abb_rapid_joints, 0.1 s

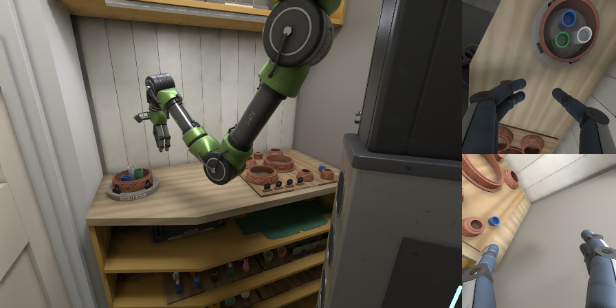R joints -26 4 135 10 -108 18, 532 12 1048, 86 38 -35, 42 -12 90, 126, tips 0 -75 146, 12 74 147, -12 74 147. L joints 78 25 112 14 -100 165, 215 721 1002, -1 -1 -100, 56 83 -1, 41, tips 0 30 145, 12 -28 146, -12 -29 147. Torso joints 585. Base. Camera -436 171 1239, 88 35 -32, 37 -93 0
T_ROB_R: MoveAbsJ [-25.6,4.5,134.6,10.0,-107.8,17.6], vmax, fine, tool0;
T_ROB_R: g_MoveTo 126.1;
T_ROB_R: Set_thumb [0.0,-74.9,145.6];
T_ROB_R: Set_index [11.5,73.7,146.7];
T_ROB_R: Set_middle [-11.5,73.7,146.7];
T_ROB_L: MoveAbsJ [77.9,24.8,112.3,13.9,-99.6,165.3], vmax, fine, tool0;
T_ROB_L: g_MoveTo 41.5;
T_ROB_L: Set_thumb [0.0,29.8,145.3];
T_ROB_L: Set_index [11.5,-28.4,146.2];
T_ROB_L: Set_middle [-11.5,-29.1,146.8];
Set_torso [584.9];
Set_base [0.0,0.0,0.0];

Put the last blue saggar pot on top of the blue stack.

T_ROB_R: Set_index [11.5,73.6,146.8];
T_ROB_R: Set_middle [-11.5,73.6,146.8];
T_ROB_L: MoveAbsJ [72.9,19.1,119.6,17.5,-102.3,162.8], vmax, fine, tool0;
T_ROB_L: g_MoveTo 41.6;
T_ROB_L: Set_thumb [0.0,29.9,145.2];
T_ROB_L: Set_index [11.5,-28.6,146.1];
T_ROB_L: Set_middle [-11.5,-29.2,146.8];
